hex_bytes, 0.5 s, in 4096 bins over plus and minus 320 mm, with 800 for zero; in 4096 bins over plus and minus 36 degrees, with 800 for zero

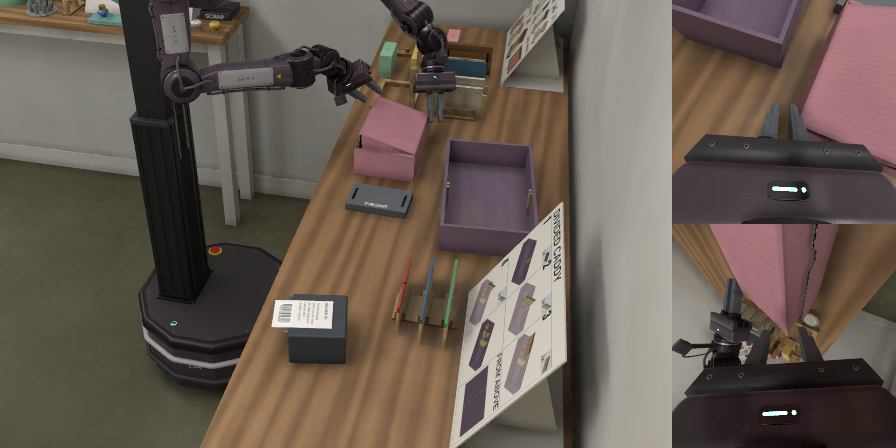R 92 981 1903, 59 67 45, -80 57 19, 40. L 274 1049 1893, 5 79 -61, -100 0 -8, 13. Base. Camera 1984, 0 60 80, 100 0 0

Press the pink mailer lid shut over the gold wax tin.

87C7197E29198F277AA268008008007F88017FDE14800800800
